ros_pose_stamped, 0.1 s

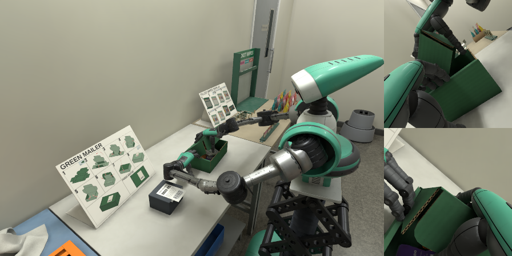R 541 14 121, 25 -1 -97, 97 -1 25, 96, tips 16 -10 124, 21 106 124, 4 106 125, -12 106 122, -28 104 102. L 547 125 60, -1 -65 -76, 2 76 -65, 78, tips 15 -1 124, 22 -94 126, 4 -94 125, -12 -93 121, -27 -93 108. Base. Camera 54 990 758, 46 -78 -43, -86 -50 -1
right_pose: {position: {x: 0.5410, y: 0.0143, z: 0.1206}, orientation: {x: 0.706, y: 0.697, z: 0.086, w: 0.094}}
right_gripper: {position: 0.0960}
right_thumb: {thumb_x: 0.0157, thumb_y: -0.0098, thumb_z: 0.1238}
right_index: {index_x: 0.0209, index_y: 0.1057, index_z: 0.1242}
right_middle: {middle_x: 0.0038, middle_y: 0.1064, middle_z: 0.1251}
right_ring: {ring_x: -0.0124, ring_y: 0.1057, ring_z: 0.1218}
right_little: {little_x: -0.0279, little_y: 0.1044, little_z: 0.1022}
left_pose: {position: {x: 0.5472, y: 0.1247, z: 0.0601}, orientation: {x: 0.012, y: 0.937, z: -0.349, w: 0.000}}
left_gripper: {position: 0.0777}
left_thumb: {thumb_x: 0.0151, thumb_y: -0.0010, thumb_z: 0.1242}
left_index: {index_x: 0.0215, index_y: -0.0936, index_z: 0.1257}
left_middle: {middle_x: 0.0043, middle_y: -0.0938, middle_z: 0.1251}
left_ring: {ring_x: -0.0122, ring_y: -0.0934, ring_z: 0.1212}
left_little: {little_x: -0.0271, little_y: -0.0929, little_z: 0.1078}
base: {forward: 0.0000, left: 0.0000, turn_left: 0.000}

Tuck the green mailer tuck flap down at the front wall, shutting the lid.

right_pose: {position: {x: 0.5434, y: 0.0143, z: 0.1131}, orientation: {x: 0.708, y: 0.698, z: 0.074, w: 0.083}}
right_gripper: {position: 0.0867}
right_thumb: {thumb_x: 0.0147, thumb_y: -0.0028, thumb_z: 0.1258}
right_index: {index_x: 0.0209, index_y: 0.0987, index_z: 0.1262}
right_middle: {middle_x: 0.0038, middle_y: 0.1024, middle_z: 0.1261}
right_ring: {ring_x: -0.0125, ring_y: 0.1046, ring_z: 0.1220}
right_little: {little_x: -0.0279, little_y: 0.1033, little_z: 0.1032}
left_pose: {position: {x: 0.5459, y: 0.1264, z: 0.0381}, orientation: {x: 0.010, y: 0.947, z: -0.320, w: -0.008}}
left_gripper: {position: 0.0626}
left_thumb: {thumb_x: 0.0146, thumb_y: -0.0011, thumb_z: 0.1244}
left_index: {index_x: 0.0218, index_y: -0.0815, index_z: 0.1271}
left_middle: {middle_x: 0.0056, middle_y: -0.0642, middle_z: 0.1208}
left_ring: {ring_x: -0.0122, ring_y: -0.0940, ring_z: 0.1213}
left_little: {little_x: -0.0274, little_y: -0.0943, little_z: 0.1069}
base: {forward: -0.0001, left: 0.0000, turn_left: 0.000}
